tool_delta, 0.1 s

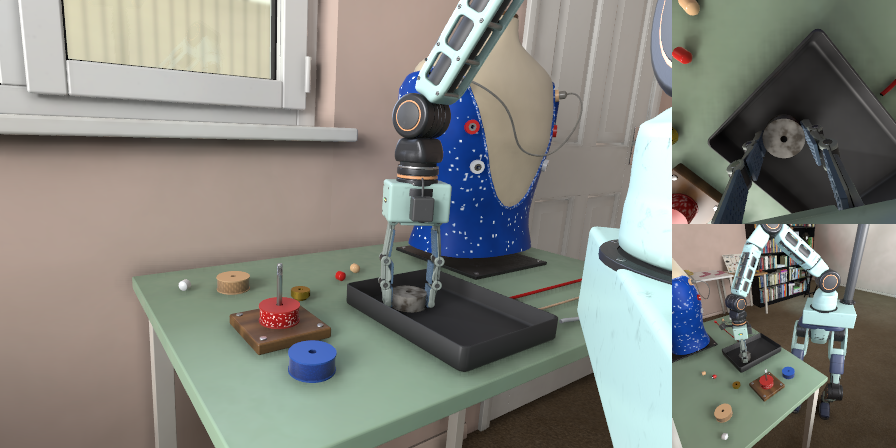R 129 257 696, 0 100 0, 100 0 6, 56. Base. Camera 286, 1 21 98, 100 -4 0

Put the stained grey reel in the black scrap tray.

R500500503500500500491 B500500500
